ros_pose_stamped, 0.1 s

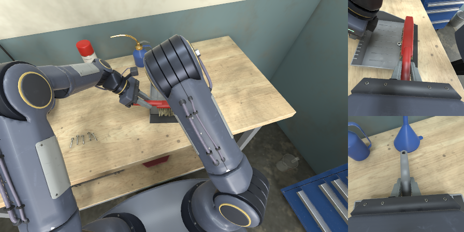R 652 -233 46, 64 -19 -75, -29 -96 0, 22. L 496 -61 80, -19 -62 -76, -96 29 0, 22. Camera 43 -23 643, 53 -17 -83, -31 -95 0
right_pose: {position: {x: 0.6521, y: -0.2325, z: 0.0462}, orientation: {x: 0.925, y: -0.136, z: 0.351, w: 0.052}}
right_gripper: {position: 0.0217}
left_pose: {position: {x: 0.4961, y: -0.0612, z: 0.0797}, orientation: {x: 0.558, y: -0.754, z: 0.208, w: 0.278}}
left_gripper: {position: 0.0217}

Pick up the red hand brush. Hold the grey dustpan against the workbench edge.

right_pose: {position: {x: 0.6512, y: -0.2330, z: 0.0470}, orientation: {x: 0.925, y: -0.136, z: 0.351, w: 0.053}}
right_gripper: {position: 0.0001}
left_pose: {position: {x: 0.4565, y: -0.0503, z: 0.0901}, orientation: {x: 0.556, y: -0.753, z: 0.210, w: 0.281}}
left_gripper: {position: 0.0002}
